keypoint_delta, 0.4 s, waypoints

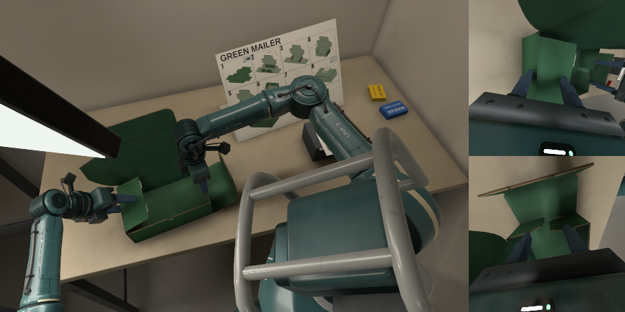R -151 771 464, -1 100 1, 38 2 -93, 64. L -357 762 385, 42 81 40, 83 -53 19, 54. Base. Camera 857, -5 82 57, 100 7 0

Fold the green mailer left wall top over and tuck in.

R500520504502501501506499493 L534504502434535517427495510 B500500500
